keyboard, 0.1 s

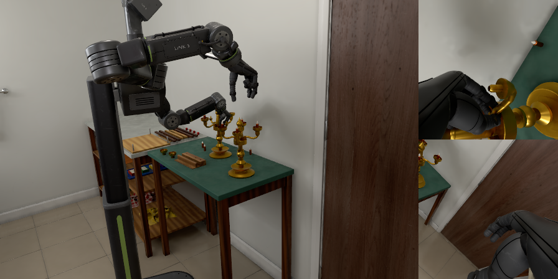R 90 174 998, 0 100 0, 79 0 61, 55, tips 13 5 105, 20 73 106, 5 73 105, -8 34 55, -17 33 50. L 44 488 1901, -36 85 38, -79 -6 -61, 6, tips 13 -29 105, 21 -46 106, 5 -49 105, -8 -36 47, -18 -35 43. Base. Camera 695, -2 29 96, 100 6 0

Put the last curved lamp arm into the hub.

L> r2 s1 thumb 0 2 0 index 0 -1 -1 middle 0 -2 0
